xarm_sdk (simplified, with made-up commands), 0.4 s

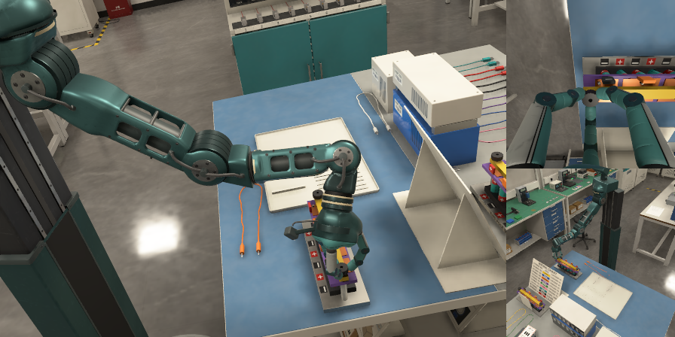R 587 -35 121, 0 0 -100, 29 96 0, 22, tips 0 -19 152, 16 9 152, -17 10 152. Base. Camera 644 -725 880, -23 79 -57, 97 16 -18
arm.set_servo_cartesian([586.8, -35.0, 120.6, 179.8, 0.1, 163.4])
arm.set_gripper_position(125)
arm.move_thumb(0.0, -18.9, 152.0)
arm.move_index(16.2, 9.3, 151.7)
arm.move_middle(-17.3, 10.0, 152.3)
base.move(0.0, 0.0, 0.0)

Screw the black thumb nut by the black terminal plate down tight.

arm.set_servo_cartesian([587.5, -36.2, 120.9, 180.0, 0.1, 158.1])
arm.set_gripper_position(151)
arm.move_thumb(0.0, -21.1, 152.2)
arm.move_index(17.6, 9.6, 152.0)
arm.move_middle(-18.6, 11.2, 152.5)
base.move(0.1, 0.0, 0.0)
